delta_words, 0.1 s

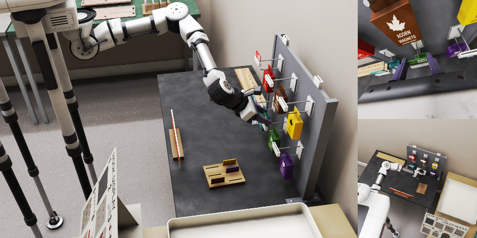R 272 828 1041, 75 64 17, 12 12 -99, 49. Base. Camera 1769, -3 62 78, 100 5 0

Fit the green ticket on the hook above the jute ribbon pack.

R left 1 down 3 tipnear 3 close 6
